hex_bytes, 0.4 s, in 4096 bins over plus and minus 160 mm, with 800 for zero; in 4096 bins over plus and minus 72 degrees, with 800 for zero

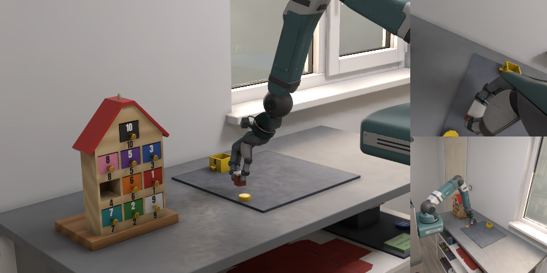R 76 581 1731, -17 95 -25, -45 15 88, 21, tips 15 28 124, 22 63 125, 4 64 125. Base. Camera 638, -1 26 97, 100 3 0

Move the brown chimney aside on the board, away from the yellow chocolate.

5185F17317EC8D198FEFC800800800800800800800800800800800800
